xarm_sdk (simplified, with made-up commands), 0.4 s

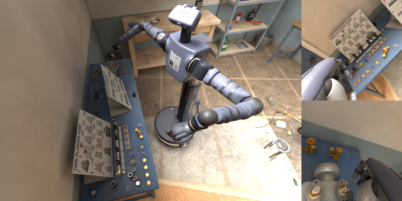R 437 -705 934, 11 6 -99, 68 -73 3, 17, tips 16 25 106, 17 69 107, 6 44 74, -10 40 66, -21 39 59. L 420 460 1153, 0 0 -100, -88 48 0, 23, tips 17 -21 106, 16 -73 108, 6 -44 74, -10 -40 66, -21 -39 60. Base. Camera 685 697 1860, -29 -57 -77, -87 49 -4
right.set_servo_cartesian([437.0, -705.1, 933.8, 178.2, -7.0, 43.4])
right.set_gripper_position(148)
right.move_thumb(16.5, 24.7, 106.1)
right.move_index(17.5, 69.2, 107.4)
right.move_middle(6.4, 43.7, 74.3)
right.move_ring(-10.1, 40.2, 66.0)
right.move_little(-21.5, 39.3, 59.3)
left.set_servo_cartesian([420.1, 460.0, 1153.1, -179.8, 0.0, -118.4])
left.set_gripper_position(202)
left.move_thumb(16.8, -20.6, 106.3)
left.move_index(16.4, -73.2, 107.9)
left.move_middle(6.4, -43.7, 73.8)
left.move_ring(-9.8, -40.4, 66.0)
left.move_little(-21.1, -38.8, 59.9)
base.move(0.0, 0.0, 0.0)

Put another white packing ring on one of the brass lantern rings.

right.set_servo_cartesian([439.1, -692.8, 977.0, 178.1, -7.0, 43.9])
right.set_gripper_position(160)
right.move_thumb(16.5, 23.7, 106.1)
right.move_index(16.5, 70.2, 107.4)
right.move_middle(6.4, 43.7, 74.4)
right.move_ring(-10.1, 40.2, 65.7)
right.move_little(-21.2, 39.3, 59.3)
left.set_servo_cartesian([420.1, 460.2, 1153.1, -179.8, 0.0, -118.4])
left.set_gripper_position(203)
left.move_thumb(16.9, -20.7, 106.3)
left.move_index(16.3, -72.7, 107.6)
left.move_ring(-9.8, -40.4, 65.7)
left.move_little(-20.9, -38.7, 59.9)
